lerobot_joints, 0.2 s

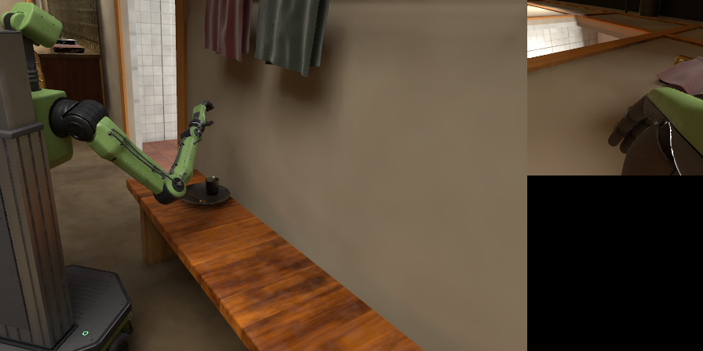R joints 19 37 103 -12 9, 662 -356 408, 93 -28 -22, 32 39 86, 44, tips 15 17 124, 21 76 126, 4 77 125, -12 77 122. Torso joints 403. Camera -913 -887 796, 92 15 -37, 19 -98 7
{"j1.pos": 19.0, "j2.pos": 37.4, "j3.pos": 102.9, "j4.pos": -11.7, "j5.pos": 8.6, "grip.pos": 46, "thumb_x.pos": 14.9, "thumb_y.pos": 16.9, "thumb_z.pos": 124.4, "index_x.pos": 21.1, "index_y.pos": 76.0, "index_z.pos": 125.5, "middle_x.pos": 4.0, "middle_y.pos": 76.5, "middle_z.pos": 125.2, "ring_x.pos": -12.1, "ring_y.pos": 76.8, "ring_z.pos": 121.7, "t1.pos": 403.1}

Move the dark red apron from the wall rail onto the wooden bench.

{"j1.pos": 22.1, "j2.pos": 38.0, "j3.pos": 95.2, "j4.pos": 6.8, "j5.pos": 4.1, "grip.pos": 45, "thumb_x.pos": 14.9, "thumb_y.pos": 17.9, "thumb_z.pos": 124.4, "index_x.pos": 21.1, "index_y.pos": 75.7, "index_z.pos": 125.5, "middle_x.pos": 4.0, "middle_y.pos": 76.8, "middle_z.pos": 125.2, "ring_x.pos": -12.2, "ring_y.pos": 76.6, "ring_z.pos": 121.6, "t1.pos": 403.1}
